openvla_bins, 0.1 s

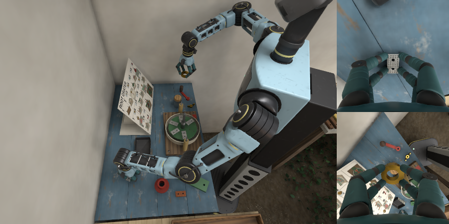R 104 -240 1119, -2 61 79, 79 49 -36, 29, tips 19 -23 130, 19 22 129, -19 22 130, -19 -24 130. L -201 335 962, -2 61 79, 92 32 -22, 20, tips 19 19 129, 19 -17 130, -19 -18 130, -19 18 130. Base. Camera 959, 2 -61 -79

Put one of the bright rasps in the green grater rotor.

128 128 128 128 128 128 34 128 128 128 128 128 128 128 128 128 128 128 128 129 121 122 128 133 134 11 128 128 128 128 128 128 128 128 128 128 128 128 128 128 128
